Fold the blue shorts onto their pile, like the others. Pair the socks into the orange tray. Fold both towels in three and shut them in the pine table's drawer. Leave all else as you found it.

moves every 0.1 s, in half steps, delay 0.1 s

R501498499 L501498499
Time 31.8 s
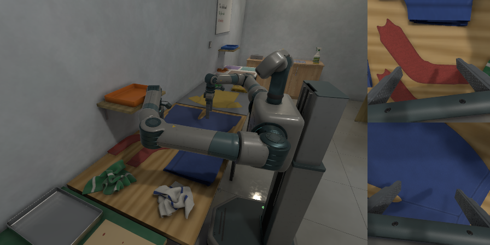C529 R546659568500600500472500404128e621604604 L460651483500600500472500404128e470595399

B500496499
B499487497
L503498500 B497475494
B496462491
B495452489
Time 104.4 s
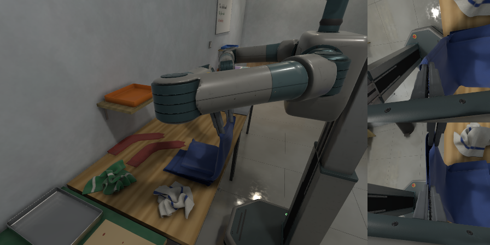C529 R552612449503585448418532548004e576552565 L537612422530595493416530545003e496539345

R455524521505496512500 L459524517505496512500
R456526520506496510500 L459526517504496510500
R456528520505496509500 L459528517504496510500
R458530519504496507500 L462530518504496507500e498508504
R459530520504498507500 L462530518504496507500
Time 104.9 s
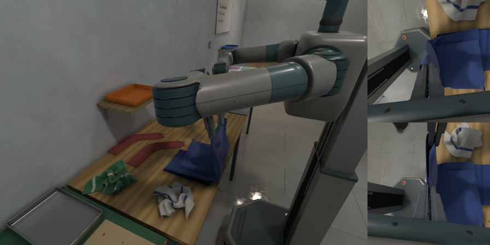C529 R541618454499587451414524546004e576554564 L528619426524597497413522543003e495542345

R461530519 L462530518
R461530519501500504500 L462530518501498504500
R461532519 L462530518
R461532519 L462530518
R462532518 L464532516
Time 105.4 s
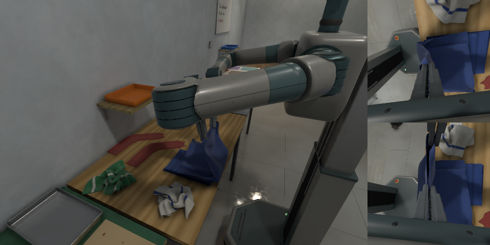C529 R533624457497588452414522545004e576558563 L520625429522598499412520542003e495544347

R462532518 L464532516
R465532518 L464532516
R465532518500500500500e495512491 L465534518500500500500
R465534518 L465534518
R465534518 L464534516
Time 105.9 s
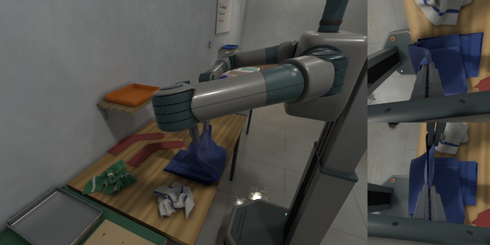C529 R524632461498588452414523545004e575561562 L511633433522597498412521542003e494548351

R465536518499500499500 L464534516500500500500
R466536516 L466536516
R466536516 L466536516499500499500
R466534516500500500500 L466536516
R468536515499500499500 L466536516e495516531
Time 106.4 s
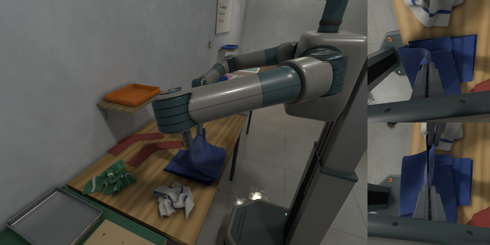C529 R517639464499587451414524545004e574565559 L504640436524597498412522542003e494553356

R468536515 L466538516500500500500e495516534
R466536516499500499500 L466536516499500499500
R468536518 L468538515
R469538517500500497500 L469538517499500499500
R469538517500502497500 L469538517499500499500
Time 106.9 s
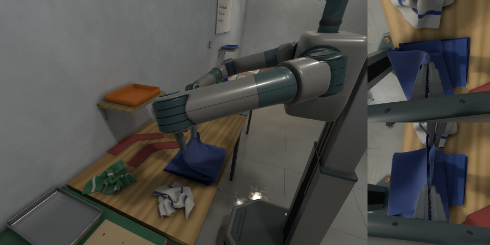C529 R510648468501587450414526544004e573570555 L497648440525597497413524542003e493556362

R469538517500502497500 L469538517499500499500
R471540515497500497500 L468538515499498499500
R471540515497500497500 L471540515497498497500
R471540515497500497500 L472540514499500496500
R472538514 L472538514499500496500
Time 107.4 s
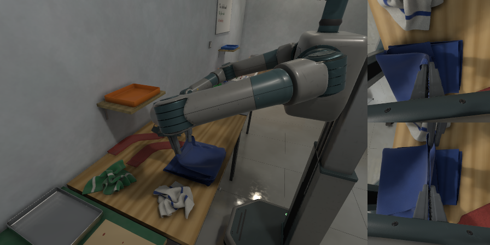C529 R503657471503586449415530544004e570576549 L490658443529596495413528541003e493562370

R477534513500500497500 L475532511
R482524510 L482526510499500499500
R491514505 L491514505
L497506503
hold
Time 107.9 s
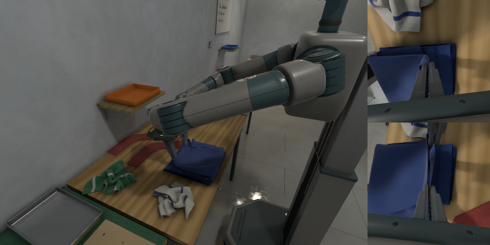C529 R499662473505586449416531544004e569578545 L486663445530595495414530541003e494566375

hold
hold
R499502501 L499500501
R493504501499500499500 L494504502
R487510504497500497500 L489508502499500499500
R483514505497500497500 L484512503497500497500
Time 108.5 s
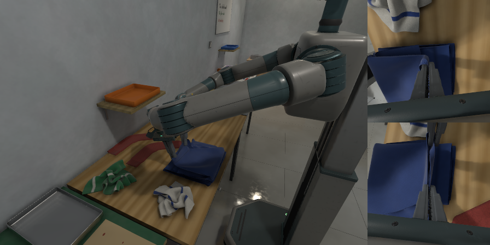C529 R498663473505585448416532544004e568579543 L485664445530595495414530541003e494566376

R480516505499500496500 L481516503497500497500
R480516505499500496500 L480516505497500497500
R480516505 L478516506497500497500
R481518506497502497500 L478516506
R483518507 L480518507497500497500
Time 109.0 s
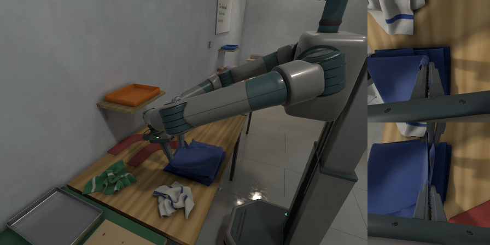C529 R493667474508584447417535543004e564581536 L480668446534594493415534540003e495569382

R483518507 L480518507
R485514508500500497500 L485516508499500499500
R490512506 L488512505
hold
hold
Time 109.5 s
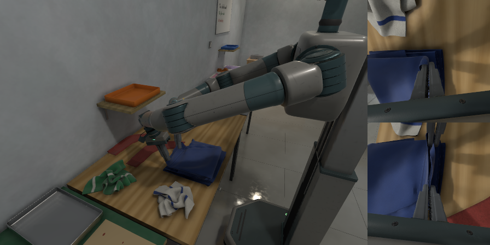C529 R490671476510584446418537543004e562583529 L477671448535593492416536540004e496572388

hold
hold
R501496501500500503511 L499496501501500501512
R499494501501500507524 L497494503504500504525e497492500
R494490505506498513500 L493492504506500510500
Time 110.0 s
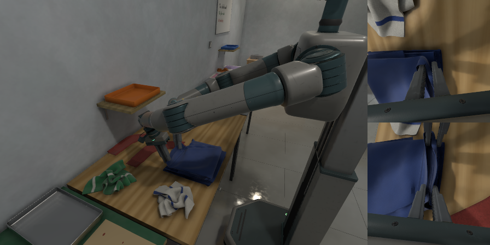C529 R489671476508584446417535544028e562583529 L476671448534594493415534541029e496572388

R490488506507498517500 L490488506508500515500
R493488507 L493490504506500513500
R496492504502500509500 L496492504
R487492506504500510500 L487494506504500510500
R478490511508500515504 L477490513506500516503
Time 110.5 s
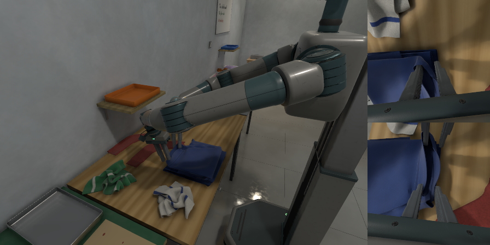C529 R487669477501587450414526544028e563581534 L473670449526596497413525542029e495569384

R472488514509500519500 L471488515509500519500
R475484514510500520503 L475484514510500520503
R481478512510500523500 L482476510511500522500
R488470508510500523500 L490470506510500523500
R494460505509502522500 L494460505510500523500
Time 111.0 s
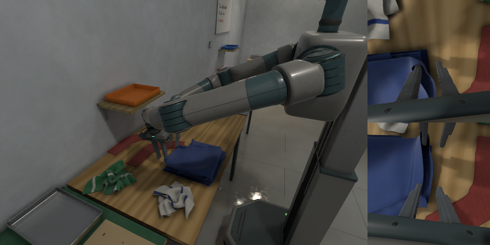C529 R482666480489589456412511545035e565578539 L469667451513599503410510543035e494566378

R499452501509500522505 L497454503510500520504e492466464
R500448503509500519500 L498448504509500519500
R501448501507500517500 L500448503509500516500
R501454501506500513500 L500454503506500513500
R503464500504500510500e502474517 L503464500504500510500
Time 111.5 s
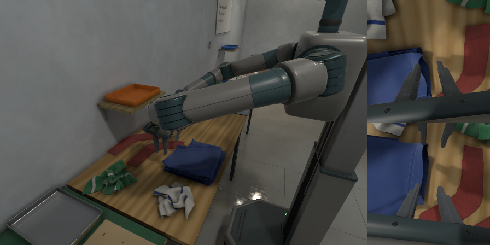C529 R481656480476589462411496546040e567571548 L468657452499600510410495543039e492558369

R503476500 L503476500502500506500
hold
hold
hold
hold
hold
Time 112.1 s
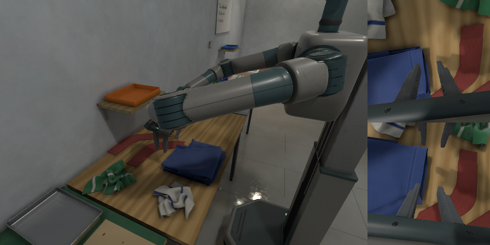C529 R481654480474589463411494546040e567568549 L468654452497599511410492543039e492557368

R505496506500504503500 L500496503503494503500
R509496513500506506500 L497496505507488507503
R513496523500512508500 L491494511513478512500
R517494531498516510503 L488492516517472517500
R518492535498520510500 L483490517520466517500
R519492539498522510500 L480488520520462517500
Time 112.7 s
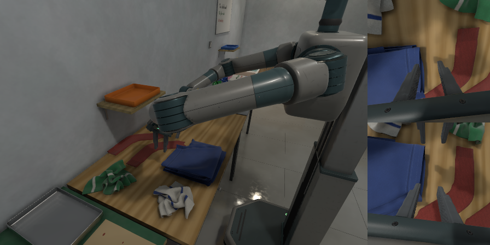C529 R483653485467587465416489553043e572568555 L465654454486597518406482528042e493558364

R520492541497522508500 L479488521519460515500
R520492541497522508500 L478490520518460514500
R519490542495524507500 L476490521519460512500
R517490543495524507500 L473488521518460511500
R517488543495524507500 L473488521519458510500e504520510
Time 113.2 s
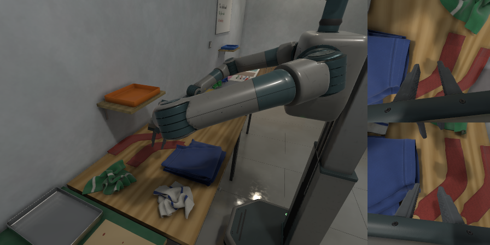C529 R486652492457585469426486566043e581569564 L461652458473593525404472500042e494562362

R517488543495524507500 L472486522519458510503
R519490545495524507500 L473488521518458508500
R517490546495524507500 L472490522518460508500
R516488548497526505500e538510525 L470488524518460508500
R517488546497526505503 L469488522519460507500
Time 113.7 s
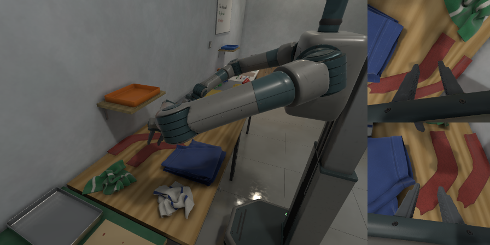C529 R490650503448582475441486579043e590572570 L454650463459587526412469465045e495567365

R514486546494526505500 L468486521521458505500
R514486549494526505500 L466486522522458507500
R514486549493526504500 L466486525524460506500
R513486553493526504500 L463486525525462504500
R511484554491526502500 L460486525528464504500e506524524
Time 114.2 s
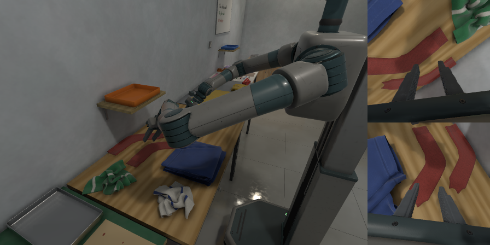C529 R493647513441579482457488589046e599575574 L446647468448581526428474436045e497573369

R510484556490526504500 L459486526528466504500
R507482556490526504500e532500517 L457484527532468506500
R507482556487526504500 L456484526532468506500
R505480560487526504500 L455484527535470509500
R505480560487526504500 L455484527533472510500
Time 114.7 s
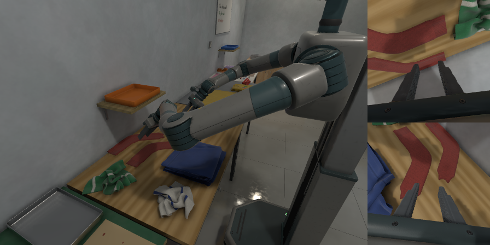C529 R494644524437577487473494596046e607575579 L438645474440574529444487418045e499579373

R504482553490524504500 L460486525529478512500
R503486540493518504500 L468488518523484511500
R503492524494512502500 L482492510515490508500
hold
R501496501
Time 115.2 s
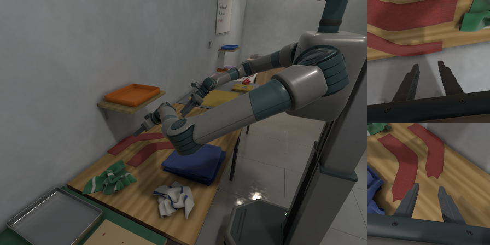C529 R495642533434574491487500599046e612576580 L431643478432565533456499410045e501584375

L500496500
hold
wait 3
R500498494 L500496497
L499496496
hold
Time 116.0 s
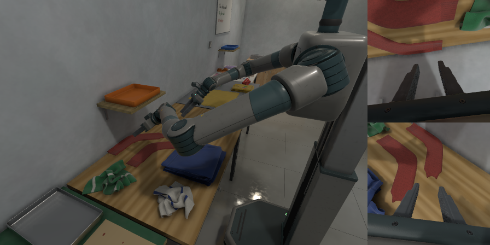C529 R494641533434574491487500599046e612576580 L431643478431565533457500410045e501584375

hold
hold
hold
R501502499 L501502499
R501512499e493510498 L501512499e498510504
R501528499e493526498 L503528500e498526504
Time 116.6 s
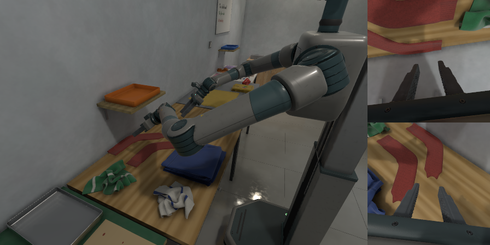C529 R494642533434574491487500599046e612577580 L430643478431565533457500410045e501584375

R501544499e493542498 L503544500e498544504
R501558499e495556497 L501560499e502558506
R501564499e496562496 L501564499e502562506
R501560499e496562496 L503560497e502560506
R501554499e497558497 L503552497e501556504
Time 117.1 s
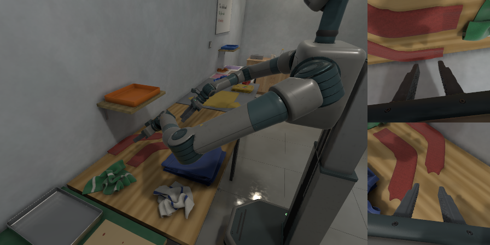C529 R494654533434574491487500599046e612587580 L430655478431565533457500410045e501595375

R501548499e496552498 L503550497e501554504
R501550499e496552498 L501550499e500552506
R501550499e496552498 L501552499e500554506
R501552499e496554498 L501552499e500554506
R501550499e496554498 L501550499e500554506
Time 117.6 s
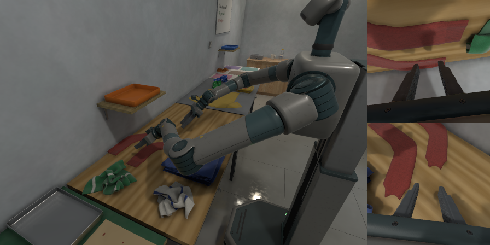C529 R494666533434574491487500599046e612598580 L430667478431565533457500410045e501606375

R501544499e494550500 L501544499e498550504
R501530499e496540501 L501530499e497540503
hold
hold
hold
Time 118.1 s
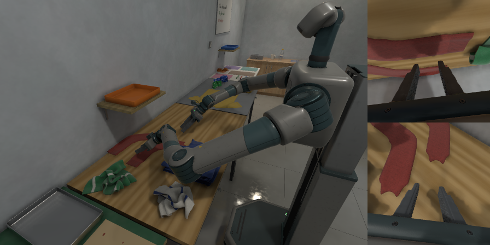C529 R494671533434574491487500599046e612605580 L430672478431564533457500410045e501613375

hold
hold
hold
hold
B505502500
B516507500
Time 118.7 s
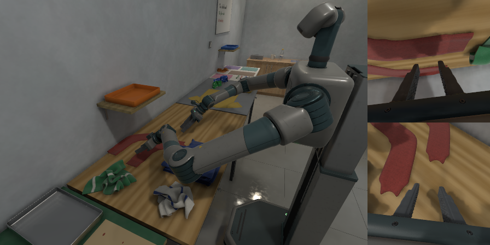C529 R494671533433574491487500599046e611606580 L430672478431564533457500410045e500614375

B529513500
B538518500
R495504497 B543520500
B543519500
B537517501
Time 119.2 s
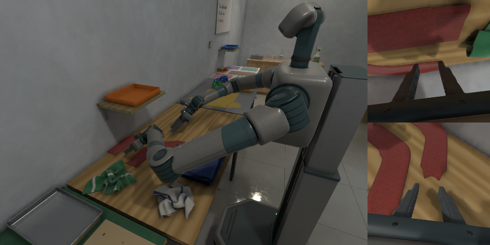C529 R469672533434574491487500599046e590606581 L406673479431565533457500410045e479614376

B527513501
L507492499 B514507500
hold
hold
hold
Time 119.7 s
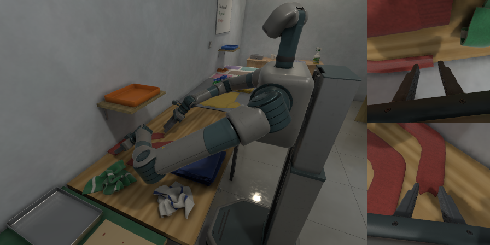C529 R465671533433574491487500599046e582606581 L401672478431564533457500410045e471613375

hold
hold
hold
hold
hold
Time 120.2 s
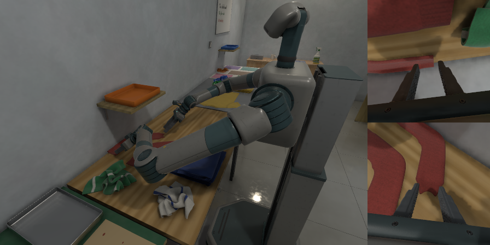C529 R464672533434574491487500599046e582606581 L400673479431565533457500410045e471614376

hold
hold
hold
R493502498 L494502502499500499500
R483508496500500497500 L487506506499500496500
R469518495502500496500 L474514513498500494500
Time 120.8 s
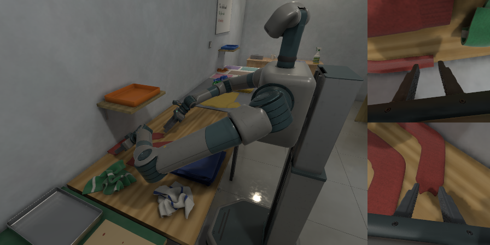C529 R463672533434575491487500599046e581606580 L399673479432566532457500410045e471613377

R459524496502500493500 L465520518498500491500
R453528496502500493500 L460524522496500490500
R453528496502500493500 L458524522496500490500
R459524493502500493500 L466518519496500493500
R469516495 L474514513498500494500
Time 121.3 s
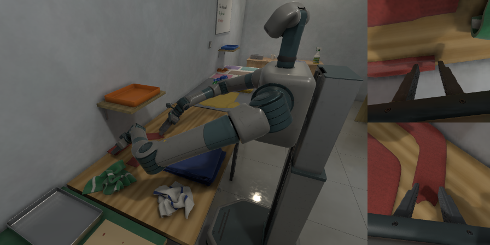C529 R453678532438578492487500599046e571607575 L391679484436571531457500410045e470612387

R482508498 L484508506
hold
R499500499
hold
hold
hold
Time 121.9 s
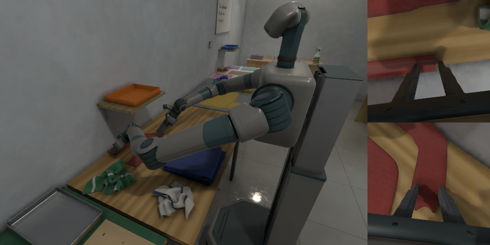C529 R451679532439579492487500599046e568607573 L389679484437572530457500410045e470611390

R501500499 L501500499499500499500
R501502499 L504504499
R501504499 L503506500
R501506499 L501508499
R501506499 L501506499
R501506499 L503506497
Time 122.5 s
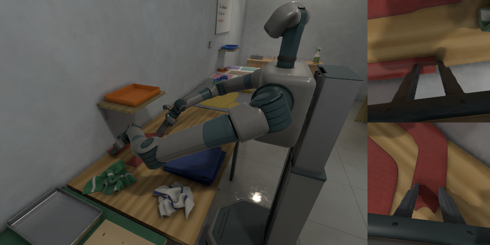C529 R451681532439579492487500599046e568608573 L389681485438572530457500410045e470612391

R501504499 L503508497
R501504499 L503510497
R501506499
R501506499 L501508499
hold
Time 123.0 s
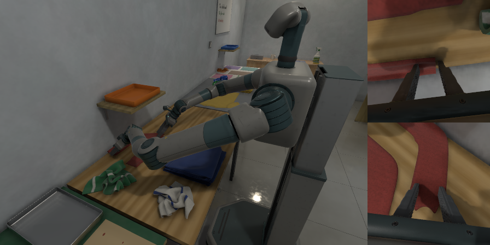C529 R451682532438578492487500599045e568609572 L389681485437572531457501410045e471612391

hold
R501504499500500497495 L503508497499500499496
hold
R501506501
hold
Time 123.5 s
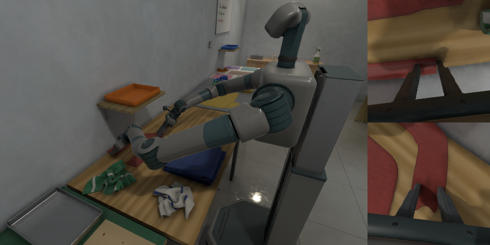C529 R451682532439579492487500599041e568609572 L389681485437572531457501410041e471612391

R503506500500500500495 L503506497497500500494
R503504500
R501504499500500500494 L503508497497500500495
hold
R501506499501500499495 L502508496499500499495
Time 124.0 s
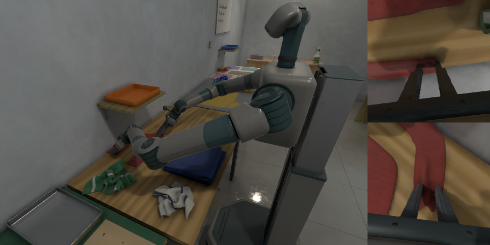C529 R451682532438578492487500599030e568609572 L389681485437572531457500410030e471612391

hold
R501504499501500499495 L502508496499500499494
hold
R503506500499500499494 L502508496497498500495
hold
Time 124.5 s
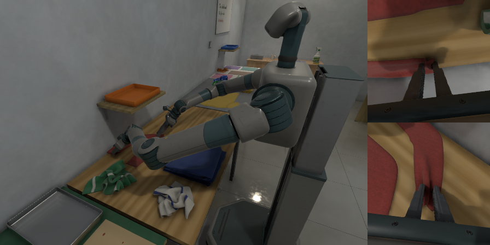C529 R451682532439578492487500599014e568609572 L389681485437572531456501410015e471612391

R503506500500500500496 L502508496497500500495
R501504499501500499500
R501506499 L502508493499500499500
hold
hold
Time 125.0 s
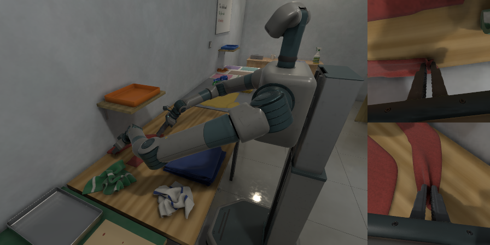C529 R451682532439578492487500599011e568609572 L389681485437572531457500410011e471612391

L502508496
hold
R501504499
hold
R501506499
hold
hold
hold
hold
L502510496
hold
L502508496
hold
hold
hold
hold
hold
R503504500
hold
R501506499
hold
hold
hold
hold
L502510496
hold
L502508496
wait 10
L502510496
hold
L502508496
hold
hold
hold
hold
hold
R503504500500500500497 L502508496499500499497
hold
R503506500500500500497 L502508496499500499497
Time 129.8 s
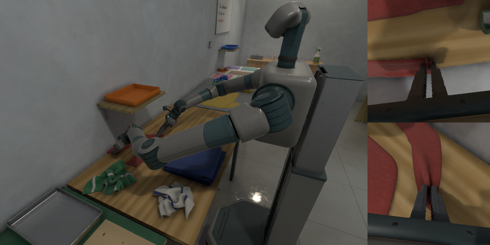C529 R451682532438578492487500599006e568609572 L389681485437572531456501410011e471613391

hold
R501506499500500497504
hold
R501506499500500497495
hold
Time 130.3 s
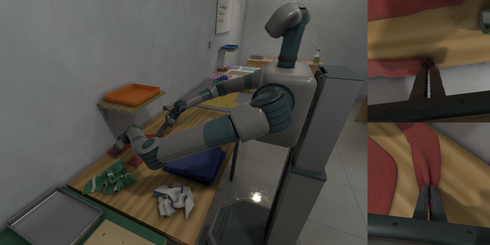C529 R451682532439579492487500599003e568609572 L389681485437572531456501410006e471612391

hold
hold
hold
hold
hold
hold
hold
hold
hold
hold
hold
hold
hold
hold
hold
R503504500
hold
R501506499
hold
hold
hold
hold
hold
hold
hold
hold
hold
R503504500
hold
R503506500
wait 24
R506498498500502503500 L506502495500498503500
R512488495501502507500 L513494494501498504500
R520474493499500511500 L522480491502498509500
